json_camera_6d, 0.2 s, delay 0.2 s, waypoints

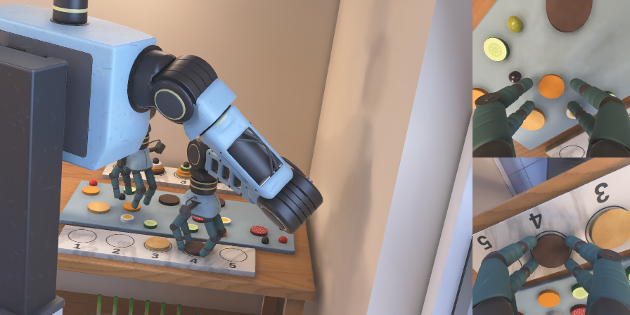R -90 194 1652, -13 93 35, -91 -25 33, 37, tips 19 -27 131, 19 26 131, -19 27 131, -19 -27 131. L -254 95 1807, -12 93 35, 73 33 -60, 49, tips 19 33 131, 19 -33 131, -19 -32 131, -19 32 131. Base. Camera 804, 13 -93 -35
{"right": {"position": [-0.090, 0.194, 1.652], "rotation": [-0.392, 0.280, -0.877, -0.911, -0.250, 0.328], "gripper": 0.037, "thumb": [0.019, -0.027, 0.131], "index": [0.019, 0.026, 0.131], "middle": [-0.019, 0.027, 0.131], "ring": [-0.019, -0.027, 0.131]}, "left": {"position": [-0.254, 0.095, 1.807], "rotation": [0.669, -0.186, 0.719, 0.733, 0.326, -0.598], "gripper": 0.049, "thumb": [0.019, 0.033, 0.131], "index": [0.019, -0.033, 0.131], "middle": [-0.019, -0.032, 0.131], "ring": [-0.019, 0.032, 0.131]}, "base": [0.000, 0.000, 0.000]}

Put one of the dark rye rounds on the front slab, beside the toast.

{"right": {"position": [-0.089, 0.193, 1.652], "rotation": [-0.394, 0.280, -0.875, -0.910, -0.250, 0.330], "gripper": 0.036, "thumb": [0.019, -0.025, 0.130], "index": [0.019, 0.027, 0.131], "middle": [-0.019, 0.028, 0.131], "ring": [-0.019, -0.026, 0.131]}, "left": {"position": [-0.256, 0.109, 1.813], "rotation": [0.674, -0.186, 0.715, 0.729, 0.327, -0.602], "gripper": 0.026, "thumb": [0.019, 0.021, 0.131], "index": [0.019, -0.021, 0.131], "middle": [-0.019, -0.020, 0.131], "ring": [-0.019, 0.020, 0.131]}, "base": [0.001, 0.000, -0.001]}
